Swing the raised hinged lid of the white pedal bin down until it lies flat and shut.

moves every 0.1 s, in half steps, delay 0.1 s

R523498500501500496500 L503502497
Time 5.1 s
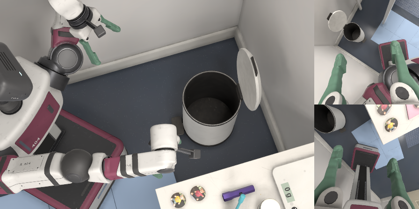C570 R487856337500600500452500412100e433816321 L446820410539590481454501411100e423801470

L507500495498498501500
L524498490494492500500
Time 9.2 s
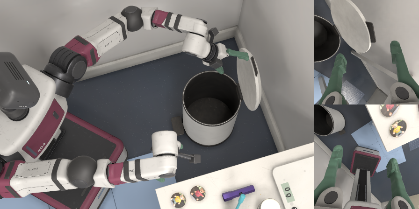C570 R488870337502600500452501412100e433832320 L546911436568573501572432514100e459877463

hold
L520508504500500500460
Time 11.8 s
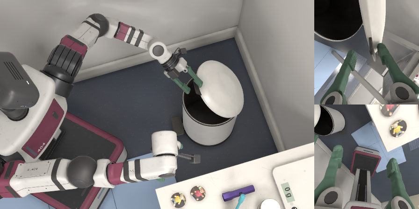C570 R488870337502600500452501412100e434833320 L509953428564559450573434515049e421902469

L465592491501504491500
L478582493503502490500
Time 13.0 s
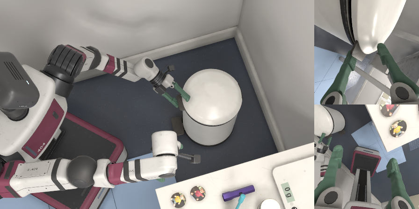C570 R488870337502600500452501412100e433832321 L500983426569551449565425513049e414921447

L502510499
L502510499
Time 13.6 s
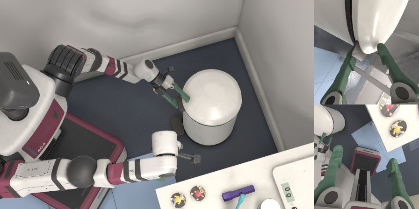C570 R488870337502600500452501412100e433832321 L499985425570551450565425513049e415922446

L490504497
L493504498
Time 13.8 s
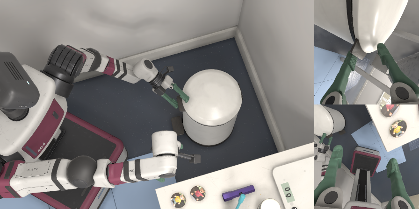C570 R488870337502600500452501412100e433832320 L498985425570551450565425513049e414922446

hold
hold
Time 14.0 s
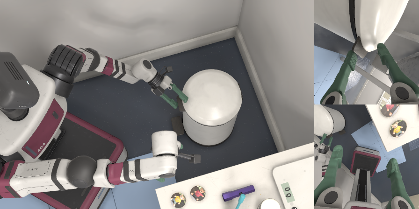C570 R488870337502600500452501412100e433832320 L498985425570551450565425513049e413922446

L502502499
L499502498500500500540
L484496495500500500540
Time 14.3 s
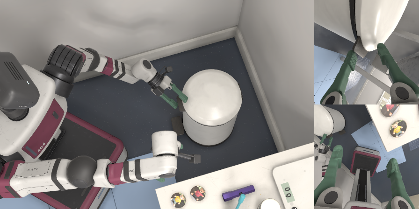C570 R488870337502600500452501412100e433832320 L497985425570551450565425513049e413922446

L464486493500500500540
L448464490500500500540
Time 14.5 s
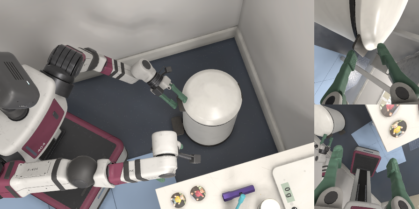C570 R488871337502600500452501412100e433832320 L496985425570551450565425513049e411922447

L443444488500500500540
L454442490499500498537
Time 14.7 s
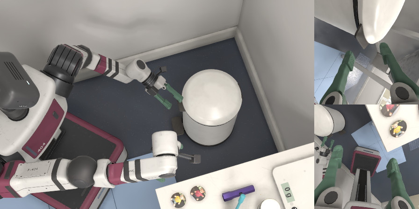C570 R488871337502600500452501412100e433832320 L490981424570552450565425513063e403920450

L472452493
L489474493498502501500
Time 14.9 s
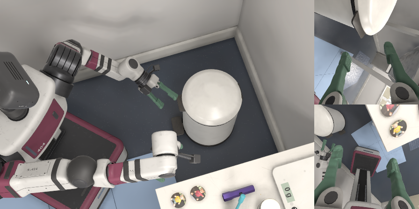C570 R488870337502600500452501412100e433832321 L484974423570551450564425513081e396916454

L499494496
hold
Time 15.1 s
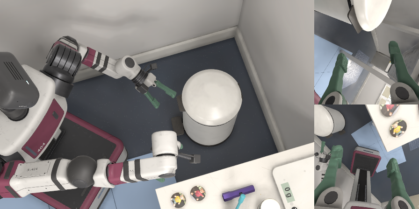C570 R488870337502600500452501412100e433832321 L483971422570551450565425513099e394914456

hold
hold
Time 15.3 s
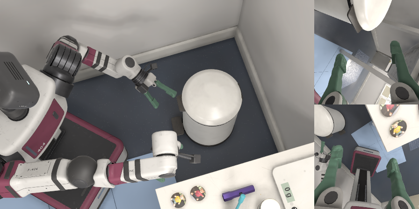C570 R488870337502600500452501412100e433832320 L483971422570551450565425513100e394914456

hold
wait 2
L500502500
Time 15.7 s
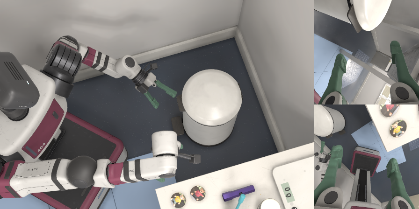C570 R488870337502600500452501412100e433832320 L483971422570551449565425513100e394914456

hold
hold
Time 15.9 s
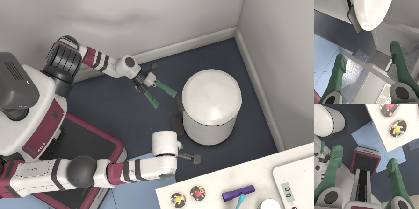C570 R488870337502600500452501412100e433832320 L483971422570551449565425513100e394914456

L501502497
hold
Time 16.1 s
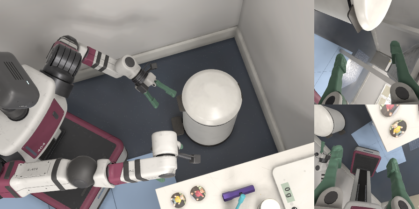C570 R488870337502600500452501412100e433832320 L483971422570551449565425513100e394914456

hold
hold
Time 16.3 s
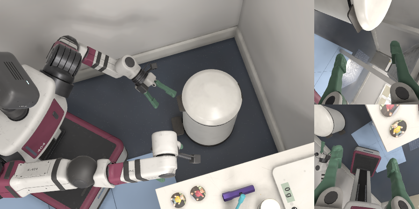C570 R488870337502600500452501412100e433832320 L483971422570551449565425513100e394914456

hold
hold
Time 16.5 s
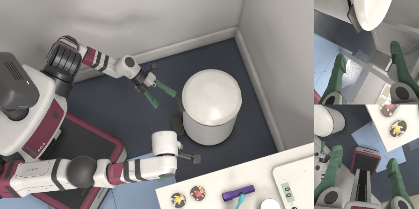C570 R488870337502600500452501412100e433832320 L483971422570551449565425513100e394914456

hold
hold
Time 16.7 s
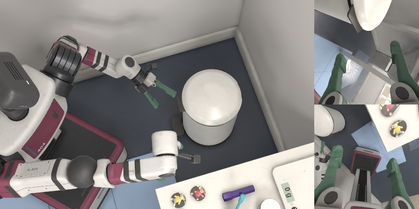C570 R488870337502600500452501412100e433832320 L483971422570551449565425513100e394914456

done
